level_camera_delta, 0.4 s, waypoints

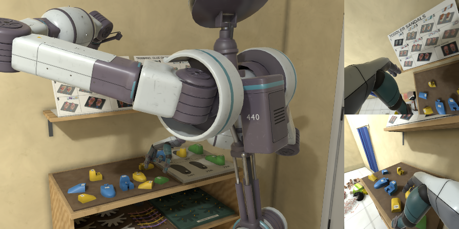R -76 587 1475, -27 85 -45, -86 0 52, 57, tips 22 5 153, 21 111 155, 9 54 92. L -347 168 1350, 0 100 0, 77 0 -64, 119, tips 22 14 152, 30 -130 154, 6 -130 154. Camera 688, 0 22 98, 100 0 0

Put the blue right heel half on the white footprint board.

R417499430497439501500t500499500i500500500m500501499 L499500500500500500500
